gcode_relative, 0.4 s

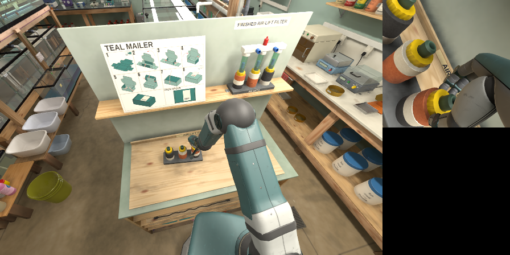R 532 289 1004, 15 -14 -98, 69 72 0, 36, tips 13 21 124, 21 72 125, 4 72 125. Base. Head 14 49. Camera 16 191 1808, 63 15 -76, 23 -97 0

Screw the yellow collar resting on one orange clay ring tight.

G91 G1 X1.7 Y-0.8 Z0.0 A11.5 B11.0 C-21.0 S21.0
M100 (thumb) 1.4 2.9 -1.0
M100 (index) 0.4 -1.2 0.0
M100 (middle) 0.1 -0.9 0.0
